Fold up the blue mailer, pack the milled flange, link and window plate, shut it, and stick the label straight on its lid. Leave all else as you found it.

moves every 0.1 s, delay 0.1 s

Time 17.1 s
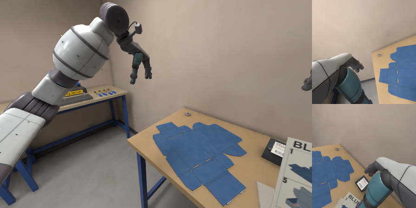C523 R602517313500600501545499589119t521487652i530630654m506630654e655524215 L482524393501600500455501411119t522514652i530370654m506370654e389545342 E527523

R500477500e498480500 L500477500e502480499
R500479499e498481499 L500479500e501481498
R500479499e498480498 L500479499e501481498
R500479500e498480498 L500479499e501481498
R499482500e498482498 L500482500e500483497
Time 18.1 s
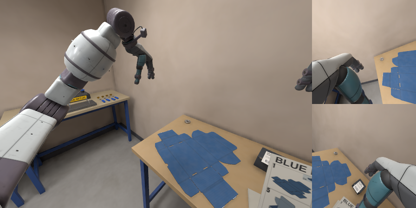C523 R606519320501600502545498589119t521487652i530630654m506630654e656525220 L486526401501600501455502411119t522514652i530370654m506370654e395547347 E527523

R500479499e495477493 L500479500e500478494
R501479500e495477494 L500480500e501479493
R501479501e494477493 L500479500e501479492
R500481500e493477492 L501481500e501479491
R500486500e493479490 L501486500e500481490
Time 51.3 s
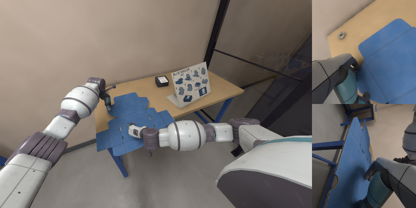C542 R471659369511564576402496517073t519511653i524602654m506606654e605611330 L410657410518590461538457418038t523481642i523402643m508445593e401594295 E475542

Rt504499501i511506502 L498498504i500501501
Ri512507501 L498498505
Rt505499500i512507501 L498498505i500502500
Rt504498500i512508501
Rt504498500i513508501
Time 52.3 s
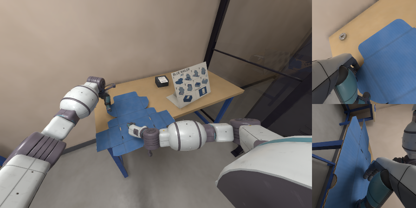C542 R471659370511563577402495518073t522511653i528603654m506606654e605611329 L410652408516592465538462416037t523481642i523402644m508445593e394597289 E475542

L510458474513507500500
Ri514511500 L508465473513512498500e465510462
L505475476511518495500m500501500e469508465
Rt502498500i514511500 L502483478509522493500
Ri514512500 L500488480508523493500i501505499
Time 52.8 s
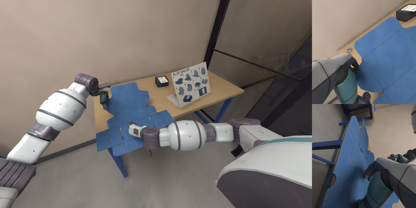C542 R471659370511563577402494518073t522511653i529603654m506606654e605611330 L414634398512598485523482404038t523481642i522400644m508446592e380602274 E475542

L500490482507523492500i501507499m500500501
L499493484505524492500i501508499
Ri514513500 L498496487502524491500i501509499
Ri515513501 L498499490501525491500i501510498m500499502
Rt501498500 L497502492500525491500i501510498
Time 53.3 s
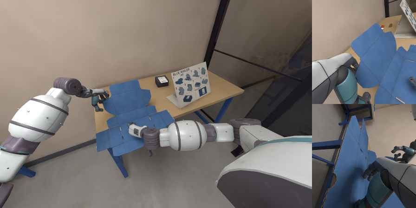C542 R472658370510563577402494518074t522510653i530604654m506606654e605611329 L414626387520598491477496403038t523481642i522400644m508447592e371604262 E475542

Ri515513500 L497502493500525492500m500498502
Ri515514499 L497503494500525492500i501508499
L497502496500525493500m500499502
Rt500500501i515514499 L497499499499525494500m500501500
L498499500498525496500i500501500m500501499
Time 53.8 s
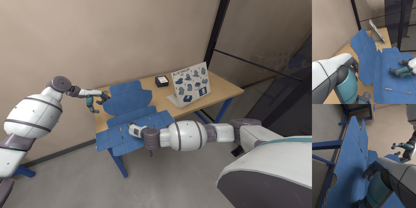C542 R472658370510563577402494518075t523509653i530604655m506606654e605611329 L414626382526595484440503420035t522481642i523408642m508445594e373603265 E475542

Rt499501500i515515499 L499500501497525497500i500499500
Rt499503499i503504499m500499500 L498501502497525497500i499498501
Rt499509499i500497499m500497500 L499502502497525497500i499497501
Rt500515499i500491499m500495499 L500502502497525498500
Rt502512500i503494501m500496500 L511505499498522499500i500498500
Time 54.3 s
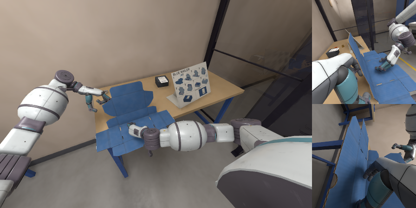C542 R472659370510563577402494518072t520511653i527603654m506605654e605612329 L414625381522593470411507455036t522482642i523406643m508446593e381595280 E475542

Rt503505500i505498501m500499500 L528509494498516501500i500498500
Rt502497500i505501501m500502500 L540519492500508504500e509513499
Rt502495500i505502501m500502500 L544527493503500506500
Rt502493501i505502501 L541535497505496506500i500498500
Rt502494501i505502501m500501501 L537541501506494505500
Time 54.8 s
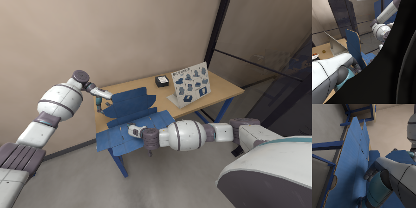C542 R471659370510563577402496517062t520520653i525601654m506603654e604611329 L428631378511594467403503477036t523481642i523404643m508446593e387596285 E475542

Ri505502501 L535543505507492503500i500498500
Rt502496500i505503501m500501500 L535544506509491503500
L532539500510492503500
Rm500501500 L525530492510493503500
L513506494507496502500
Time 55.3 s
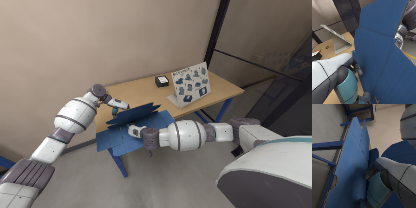C542 R471659369510564576402496517069t519514653i525602654m506604654e605611329 L448652378506598483407500463037t522481642i523403643m508446593e391614274 E475542

Rt502498500 L501475504501498500500i499498501
L493456511498499499500i499497502e493477515
Rt502498500 L490449514497499498500
L489450508498496498500i500500501
L489449503500491498500i500502499
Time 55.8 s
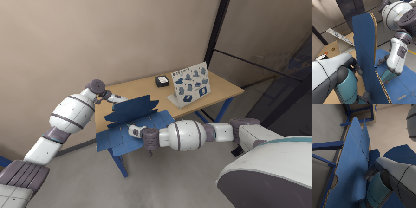C542 R471659369511564577402496517070t519513653i524602654m506605655e605611330 L448637380507599485408500460038t522481642i522400644m508446593e388607277 E475542

L488448500501488498500
L488447499502488498500t501500500
L488448499502488498500
L489448499502487498500
L489449499502487498500
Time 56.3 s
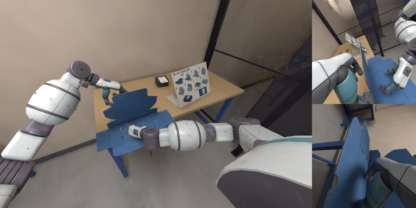C542 R471659370511563577402496517070t519513653i524602654m506605655e605611330 L442605380513599490419505441037t523481642i523402644m508446593e379598276 E475542

L489449498502487498500
L492462499502491498500e488484498
L496484501e493491499
Le499499500
L499504504499500500500
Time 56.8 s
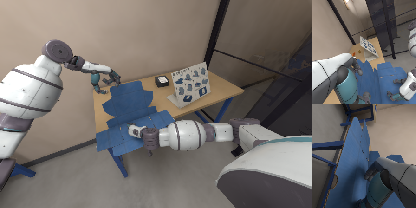C542 R471659370511563577402496517070t519513653i524602654m506605655e605611330 L438585379516599496430509430037t523481642i523402644m508446593e374592275 E475542

hold
hold
hold
hold
R504500502494501496500 L496510493503491500500
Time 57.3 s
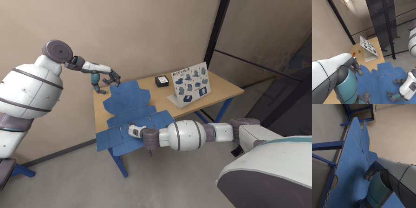C542 R471659370511563577402496517070t519513653i524602654m506605655e605611330 L438586379516599496430509429037t523481642i523402644m508446593e374592275 E475542

R506486503490500496500 L493517483506482501500
R504479508485499498500t501499500i502500500 L491519477508478501500
R503475514481499500500t500498500i502500500 L492516475509478501500
R504477516478499500500i501501500 L494519475509479500500
R505479518477499501500t500499500e505464519 L495522476508479500500
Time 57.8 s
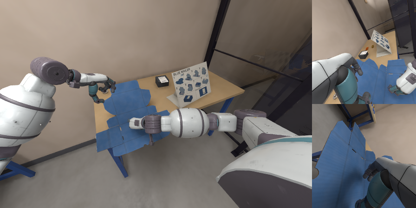C542 R474651372511579561401501515073t521511653i529605655m506605655e608602334 L435593369513598513456517412037t523481642i523402644m508446593e368601258 E475542

R504480519477498502500 L494522478507479501500
R504481519477498502500 L493521478507478501500
R504480518477499502500 L494520477508478501500
R504481516479499502500 L494519478508480501500
R502488510486499502500 L497513487505488501500
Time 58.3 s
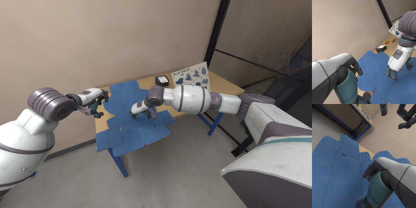C542 R476640381506597524401504510074t521511653i530605655m506605655e609584343 L431603356503595533497533406037t523481642i523402644m508446593e367617234 E475542

R501496504 L499506496501495501500
hold
hold
hold
hold
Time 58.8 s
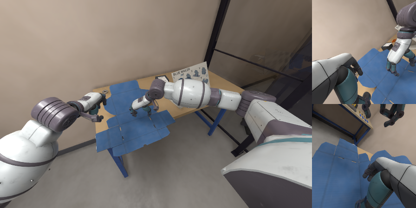C542 R476638381505598519401504509074t521511653i530605655m506605655e609583343 L430604355500594534501534406037t523481642i523402644m508446593e368618233 E475542

L501502499
R500503499 L501504498
L501504497
hold
hold
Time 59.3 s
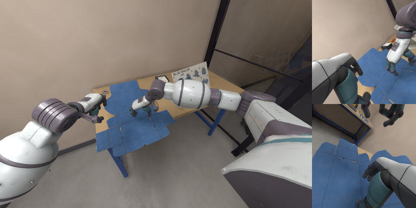C542 R476639381505598518401504509074t521511653i530605655m506605655e609584343 L431605354500594534501534406037t523481642i523402644m508446593e368619232 E475542

hold
L500502500
hold
Lt500504504i500494505m500500508
Lt501514509i502483510m498490533
Lt498524510i504476510m497457555
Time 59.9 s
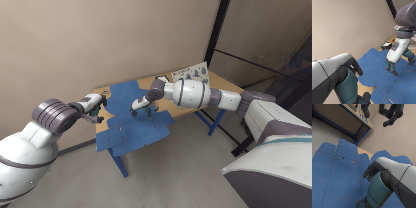C542 R476639381505598518401504509074t521511653i530605655m506605655e609584343 L431605354500594534501534406039t523482643i522400645m508446595e368619232 E475542

Lt498526506i506477504m497429549
Li506487500m499437526
Lt501507499i504494499m501468504
Lt500503500m501487500
hold
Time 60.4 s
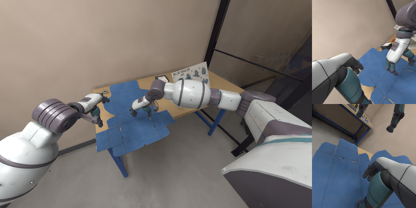C542 R476639381505598518401504509074t521511653i530605655m506605655e609584343 L431605354500594533501533406119t522512652i530371654m505375655e368619232 E475542

B499500500
B490504500
B476511499
B463517499
B455521498
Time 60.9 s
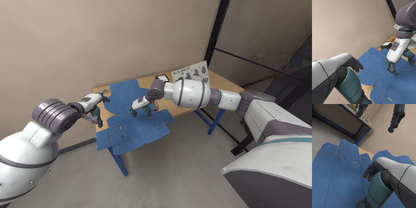C542 R476640380506598517401504509074t521511653i530605655m506605655e609583338 L431606354500595532501532405119t521513652i530370653m506370655e368619226 E475542

B454521499
B461518499
B474512499
hold
hold
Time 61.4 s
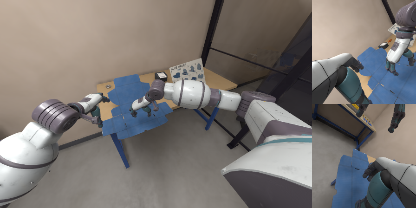C541 R476638382505598519401504509074t521511653i530605655m506605655e609584346 L431605355500594534501534406119t521513652i530370653m506370655e368619234 E475542

hold
hold
hold
hold
hold
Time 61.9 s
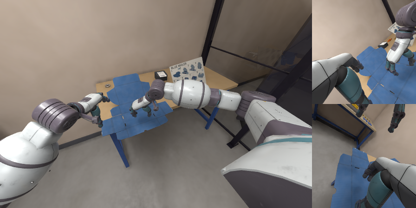C542 R476639381505598518401504509074t521511653i530605655m506605655e609583343 L431605354500594533501533406119t521513652i530370653m506370655e368619232 E475542

hold
hold
hold
R500500502 L501501499i500503501
R501500516497497501500 L508508499501499500500t500497501i500507501m500504500
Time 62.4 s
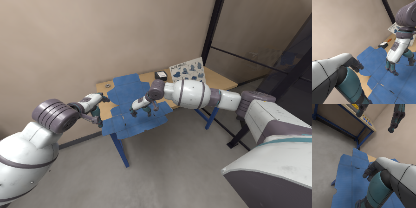C542 R476639381505598518401504509074t521511653i530605655m506605655e608584343 L431605354500594533501533406119t521513652i530370653m506370655e368619231 E475542

R502501533494494501500 L515517500502498500500t500493501i500510501m500507499
R502502543492493502500 L519522502503497500500t500490501i500510500m500510500
R502503543492493502500 L518522502503497501500t500490500i500510500m500511500
R502502542493493502500 L519521501503497501500t500490500i500510500m500511500
R501503539493493501500 L518520500503497501500t500490500i500510500m500511500
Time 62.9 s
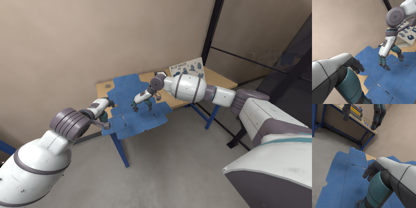C542 R476640397502600509400502499074t521511653i530605655m506605655e603583346 L438614355499593537504537407101t521503653i530384655m506380655e375626230 E475542

R501510532495495501500 L519521499503497500500t500489500i500511500m500511500
R501520523497497500500 L518521500503497500500t500489500i500510500m500511500
R501530512498498500500 L519521500503498501500t500490500i500505500m500505500
R501536504e493511498 L519521500503498501500t500496500i500503500m500505500e517514496
R501535499 L519521500503497500500t500497500m500504500e518514495
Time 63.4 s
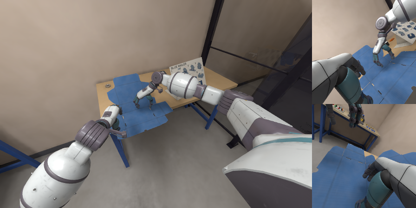C542 R477650411500600499400499490074t521511653i530605655m506605655e590589350 L448625355496591542509542410068t521486653i530399655m506396654e387637227 E475542

R500528499 L519520500503497500500i500503500m500501500
R499521500 L519520500503497500500t500489499i500508499m500503499
R500519500 L518522500502497500500t500499500i500501500m500501500
R502519499 L518523501502497501500t500501500i500498500
Rm500502500 L518522504503497501500
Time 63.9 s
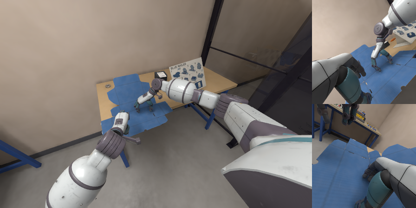C542 R476659413499600500400499490074t521509653i530605654m506604654e588592350 L457635356493589545513546412056t522479653i530405654m506400654e395644226 E475542

R502519500500500499500m500503501 L518522505503497500500
Rt501502501 L518523505503498500500e519512495
Rm500504501 L515529507e515509494
L512537509501499501500e514508493
Rt501502501 L509543512e514508493
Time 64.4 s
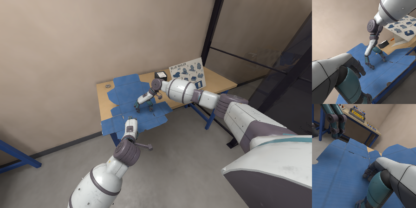C542 R476658413499600500400499491074t521510653i530605654m506604654e588592350 L467651358491587549517550415062t521483653i530401654m506400654e408651222 E475542

L508544513e513507494
Ri500501501m499505502 L504529509e507504496
L500509506
Rt501502500
R502520500m499506501
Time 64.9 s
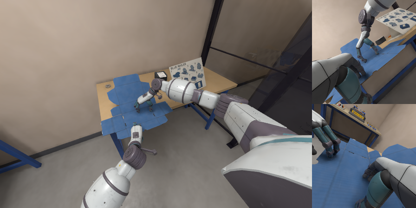C542 R476658413499600501400499491074t521510654i530605655m506604654e589592350 L470665360490586549517550415062t521483653i530401654m506400654e412653220 E475542

Ri500502500
hold
L499500504
L498499506
Rt502502500i500501500m500506501 L498499507
hold
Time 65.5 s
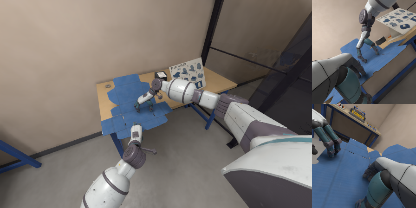C542 R476658413499600501400499490074t521511653i530606655m506605654e589592350 L470665361490586549517550415062t521483653i530401654m506400654e412653220 E475542

hold
hold
L490500520
L483498535
Rm499506502 L486487532e493492525
Ri499500500 L494476517e492492519
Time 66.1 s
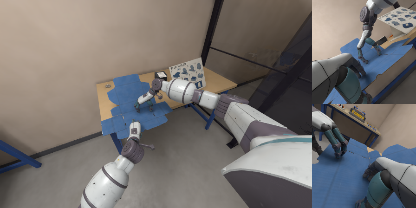C542 R476658413499600501400499490074t522511653i530606655m506605654e589592350 L466663370490586549517550415062t521483653i530401654m506400654e410651228 E475542

L496468511e493493517
L494467513t500495500e495493519
Rt501501501 L492469519t500494500e495491522
L490474524t500493500e494489524
Ri500499500 L487481529e494488525
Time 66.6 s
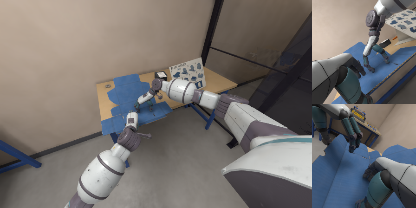C542 R476658413499600501400499490074t522511653i529606655m505605654e589592350 L463649375490586550517551415066t521487653i530401654m506400654e408648235 E475542

Rm500507501 L485489532t500491500e495489524
L486497531t500490500e497491520
L487505529t500489500e498493515
Rm500507502 L488510526t500489500
Rt500500501 L489511520
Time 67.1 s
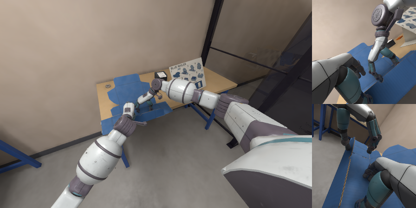C542 R476658413500600501400500491074t522511654i530606654m506605654e589592350 L457644389490587549517550415065t522486654i530401654m506400654e406642247 E475542

L489505496
Rt499500500 L488499472499500498500t499494499
Ri500498501 L483503466496501493500e475500469
L477511472492503488500t498500499
L473516480490503486500t498502500
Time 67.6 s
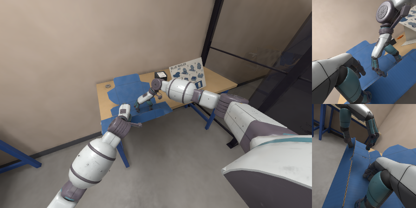C541 R476658413499600501400499491074t522511654i529606655m505606654e589592350 L450645382496589546519546413055t522476653i530401654m506400654e397641238 E475542

Rt500499500i501498500 L470516486490503485500t498503500
L468513495491502484500t498503500
Rt499499500 L467509506493501485500t499503500
Ri501498500 L479505521496501490500t499502500
L495501532t499501500e501492525
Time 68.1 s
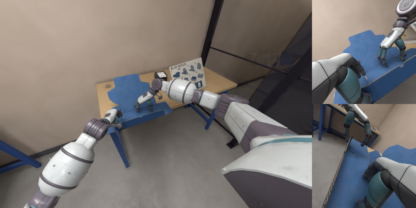C542 R476658413499600501400499491074t522511653i530606655m506605655e589592350 L437650376520592534525528407061t521482653i530401654m506400654e387636232 E475542

L513499533t500499500e512497531
Rm500508501 L526499526499499500500e519502529
L533504516493499499500t502497500
L533509509488500497500t503497500
L530514502488500497500t503498500
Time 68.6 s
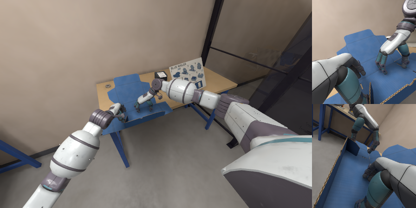C542 R476658413499600501400499491074t522511653i530605655m506605654e589592350 L446649389525593526526520405062t519483653i530401654m506400654e394634249 E475542

L524515498491500498500t503499500
Ri500498500 L508500500501500500500
L490480505511500503500
Rt498499500 L482467506512500503500
L481463505508499502500t501501501e485491497
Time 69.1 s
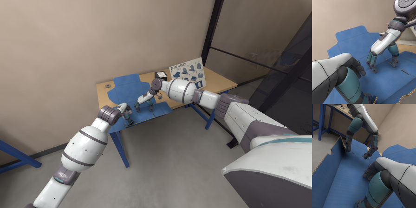C542 R476658413499600501400499491074t522511653i530606655m506606654e589592350 L451647389524593527525521406061t522482653i530401654m506400654e395635249 E475542

L481462503t500502500e483487502
L477466500500498499500t499501500e483486502
L466482496497495496500t499501500e484491494
L456497493496491493500e484496486
Rt498499500 L450508491494489491500
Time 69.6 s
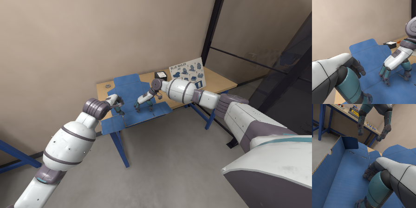C542 R476658413499600501400499491075t522511653i530606655m506606654e589592350 L440630388524592532530524408062t522483653i530401654m506400654e388630249 E475542

L450509492494489491500
L453512497495489492500
Ri501498500m499507502 L458519503495489493500
L467528514496490493500
L476535524498491493500
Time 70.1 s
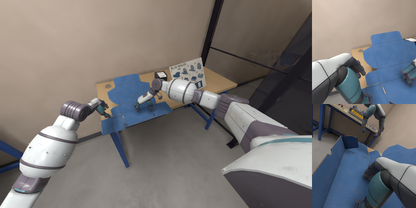C542 R476658413499600501400499491075t521510653i530605654m506606654e589592350 L413636384533590529552508415063t522484653i530401654m506400654e383630241 E475542

L482541530499490494500e516507511
L486541531499490495500
L501531529499493497500
L519521525500496498500
Rm500508502 L532512523
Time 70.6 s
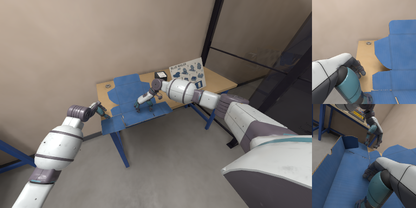C542 R476658413499600501400499491075t521510653i530605654m506605654e589592350 L408654398539587532564500423062t522484653i530401654m506400654e393634249 E475542

L536508517500499501500
Rt498500500 L532500501498496504500
L526494484495493506500e512508500
Ri500499500 L523492478492491508500e511505503
L523493482490489509500e514502511
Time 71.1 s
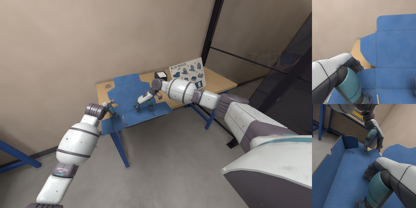C542 R476658413499600501400499491075t522510653i530605654m506606654e589592350 L423654399533589532569500427063t522484653i530400654m506400654e401637252 E475542

L524494487489489509500
L526495492489490508500
L530495500493494505500i500503500
Rt498500501i499499501 L534496509
L532502520e520494523
